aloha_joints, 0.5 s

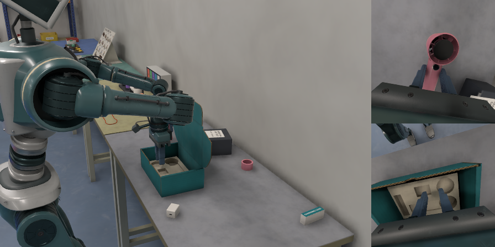R joints 76 9 -103 84 -103 74 -93, 430 13 66, 0 -1 -100, 16 99 -1, 28. L joints 73 33 -93 69 69 -70 -70, 586 241 73, 17 10 -98, 92 -37 13, 33. Torso joints 465. Base. Camera -158 -1112 706, 49 79 -36, 85 -53 -1
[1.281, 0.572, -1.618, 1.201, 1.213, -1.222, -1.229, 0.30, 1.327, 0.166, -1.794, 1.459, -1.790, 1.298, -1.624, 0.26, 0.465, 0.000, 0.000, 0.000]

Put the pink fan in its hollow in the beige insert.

[1.340, 0.649, -1.617, 1.629, 1.220, -1.358, -0.831, 0.25, 1.395, 0.433, -1.783, 1.780, -1.792, 1.337, -1.445, 0.29, 0.465, 0.000, 0.000, 0.000]
